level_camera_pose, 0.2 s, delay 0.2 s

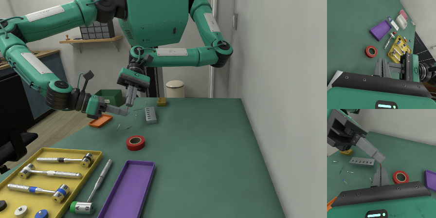R -162 311 629, 86 46 21, 32 -19 -93, 1. L -138 281 641, -12 56 -82, -85 -48 -20, 2. Camera 401, -3 44 90, 100 7 0
R459578407586546521532481407001 L466570410488556418415452480002

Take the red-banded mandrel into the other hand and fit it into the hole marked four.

R459578407586546521532481407020 L465570410488556418415452480000
